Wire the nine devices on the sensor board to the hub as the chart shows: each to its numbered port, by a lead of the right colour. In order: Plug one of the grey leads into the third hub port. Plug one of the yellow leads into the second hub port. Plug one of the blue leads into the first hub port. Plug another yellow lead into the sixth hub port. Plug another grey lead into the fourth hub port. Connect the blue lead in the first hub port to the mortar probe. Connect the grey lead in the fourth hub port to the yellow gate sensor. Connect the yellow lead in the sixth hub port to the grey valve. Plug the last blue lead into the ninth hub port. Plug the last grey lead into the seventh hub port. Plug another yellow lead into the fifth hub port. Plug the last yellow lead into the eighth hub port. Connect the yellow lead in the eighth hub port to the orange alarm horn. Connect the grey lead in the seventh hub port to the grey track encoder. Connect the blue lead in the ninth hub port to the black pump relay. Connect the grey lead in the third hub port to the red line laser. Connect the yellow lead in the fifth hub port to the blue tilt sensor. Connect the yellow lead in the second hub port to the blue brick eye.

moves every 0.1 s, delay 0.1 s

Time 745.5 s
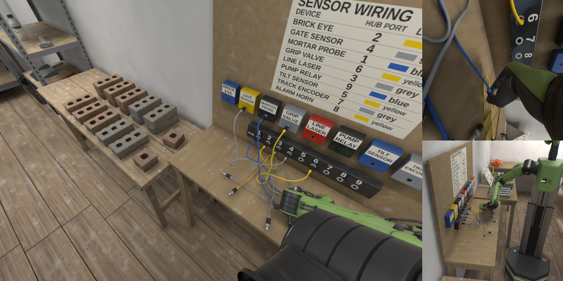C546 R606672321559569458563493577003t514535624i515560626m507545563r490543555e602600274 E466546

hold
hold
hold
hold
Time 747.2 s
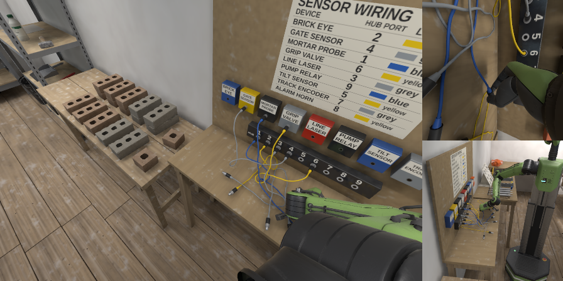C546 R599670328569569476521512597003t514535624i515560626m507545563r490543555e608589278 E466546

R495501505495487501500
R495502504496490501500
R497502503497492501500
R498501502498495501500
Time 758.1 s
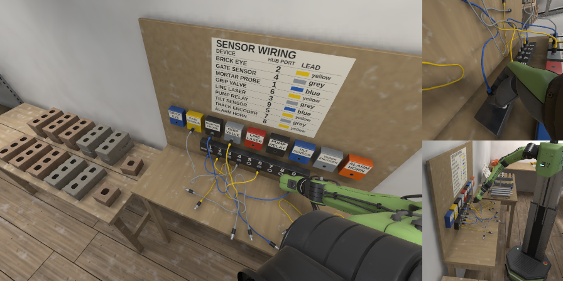C546 R588684365546569556412528538003t514535624i515560626m507545563r490543555e605590282 E466546

R503500504501500502500
R503500503t503521492i504479492
Rt504525490i505475490
Rt504528488i505472487
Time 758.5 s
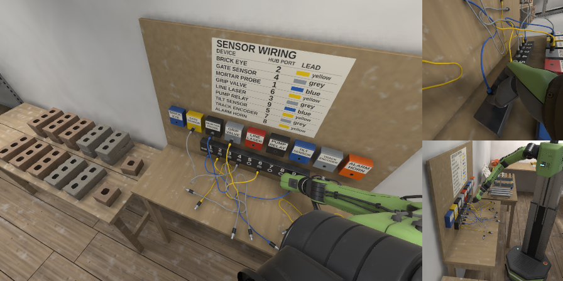C546 R589684366544569557411525538002t514535624i516560626m507545563r490543555e605591283 E466546

Rt504531486i505468485
Rt505533484i507465482
R502499502t505535482i507463480
R503500504501500501500
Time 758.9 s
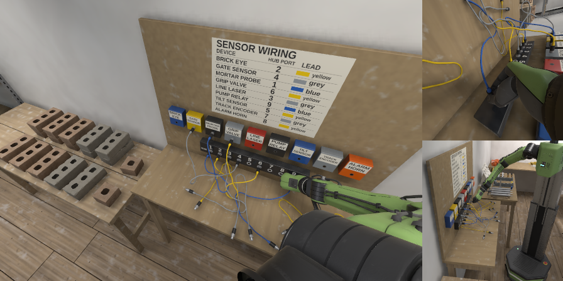C546 R589684366544569557411525538002t514536624i516560626m507545563r490543555e605591283 E466546

R505500507502500501500
R507500508502500502500
R508500509502500502500
R509501510502501501500
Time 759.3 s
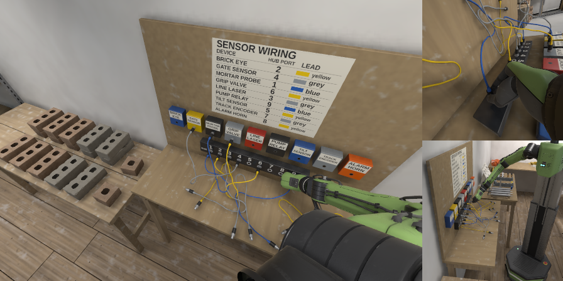C545 R589684368542570558410522538001t515536624i516560626m507545563r490543555e605592284 E466546

R509501510502501501500
Ri507462478
hold
R505501506500500498500
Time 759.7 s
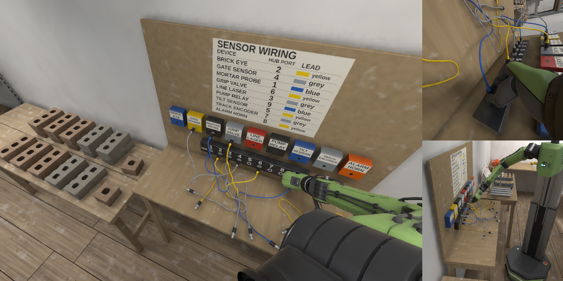C545 R590684370540570559410519539001t516537623i517561626m507545563r490543555e605593284 E466546

R502500502499500496500
R500500500498501496500
R499500499
R500500499500500499500
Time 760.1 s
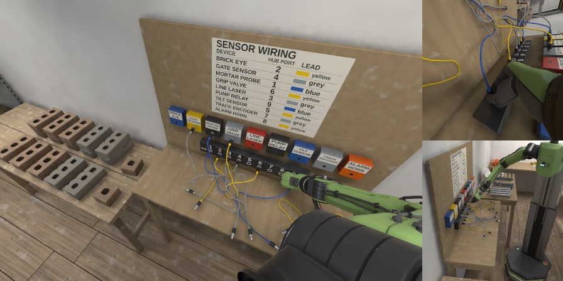C546 R589684368543569558411523539001t515537624i516560626m507545563r490543555e605592283 E466546

R500499499
Rt504528487i506468484m500500499
Rt503521492i504475490
Rt503519493i504477491
